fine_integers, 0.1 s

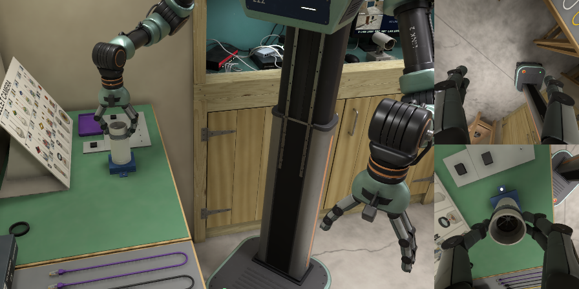R 346 -402 970, 0 0 -100, -58 82 0, 50, tips 0 -34 145, 12 34 146, -12 33 146. L 489 383 1089, 0 0 -100, 0 -100 0, 126, tips 0 75 145, 12 -74 147, -12 -74 147. Base. Camera 1096 472 1627, -70 -48 -53, -58 82 3
34594,-40236,97027,9522,-29932,-45,5042,0,-3390,14501,1152,3377,14615,-1151,3345,14609,48852,38260,108863,31409,-8,-29,12610,0,7515,14544,1151,-7408,14653,-1152,-7408,14653,0,0,0

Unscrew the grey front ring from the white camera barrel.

34643,-40162,97034,17038,-26423,72,3601,0,-630,13617,1151,1140,14106,-1151,1201,14111,48895,38222,108860,31408,-7,-15,12610,0,7516,14544,1152,-7410,14652,-1152,-7410,14652,-2,-24,-1
